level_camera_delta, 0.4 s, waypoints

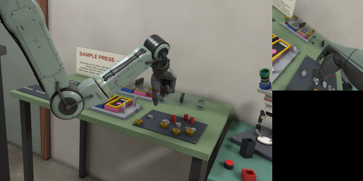R 123 350 987, 1 100 3, 49 -3 87, 18, tips 20 30 149, 20 81 150, 8 52 90, -13 48 80. Camera 431, 3 31 95, 100 -8 0

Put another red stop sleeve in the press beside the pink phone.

R567518474499502499497t500501501i500500500m500500500r499500500
